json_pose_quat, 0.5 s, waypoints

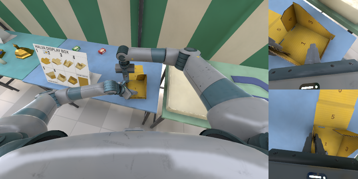R 557 58 50, 0 0 -100, -1 -100 0, 12. L 459 -15 19, 28 -57 -77, -81 -58 13, 0. Base. Head -1 59. Camera 120 1 646, 51 -1 -86, -1 -100 0
{"right": {"position": [0.557, 0.058, 0.050], "rotation": [0.002, 1.000, -0.006, 0.002], "gripper": 0.012}, "left": {"position": [0.459, -0.015, 0.019], "rotation": [0.207, 0.848, -0.410, 0.266], "gripper": 0.000}, "base": [0.000, 0.000, 0.000], "head": [-0.009, 1.036]}

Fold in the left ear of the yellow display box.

{"right": {"position": [0.564, 0.052, 0.108], "rotation": [0.000, 1.000, 0.016, 0.001], "gripper": 0.016}, "left": {"position": [0.460, -0.013, 0.009], "rotation": [0.200, 0.852, -0.410, 0.258]}}
